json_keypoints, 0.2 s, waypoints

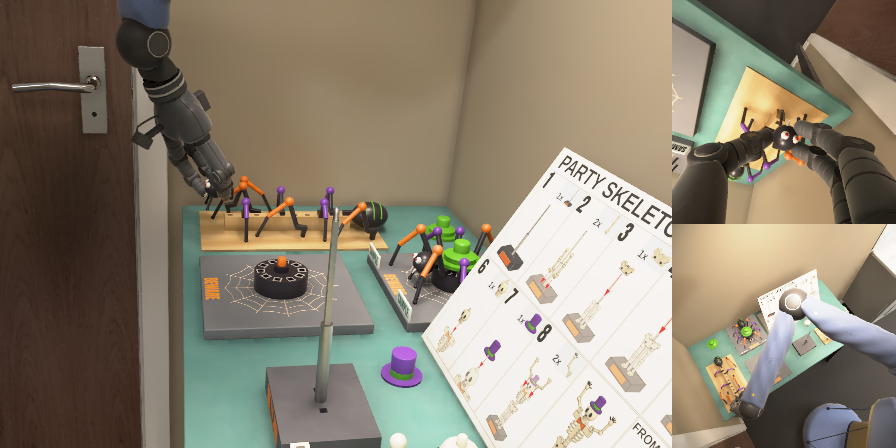R 784 -13 887, 45 -8 -89, 18 98 1, 23, tips 0 -25 176, 15 22 178, -15 20 177. Base. Camera 20 -826 1276, 75 55 -37, 61 -79 8
{"arm": {"points": [729.2, -3.3, 993.9, 779.7, -34.1, 887.3, 787.6, 8.3, 887.6], "thumb": [0.0, -24.7, 176.0], "index": [15.2, 21.8, 178.0], "middle": [-15.2, 20.2, 177.4]}, "base": [0.0, 0.0, 0.000]}

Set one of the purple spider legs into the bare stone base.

{"arm": {"points": [729.4, -4.0, 998.5, 781.2, -27.6, 891.9, 786.5, 0.3, 892.1], "thumb": [0.0, -16.0, 173.0], "index": [15.2, 14.2, 175.5], "middle": [-15.2, 14.7, 175.5]}, "base": [0.0, -0.1, -0.001]}
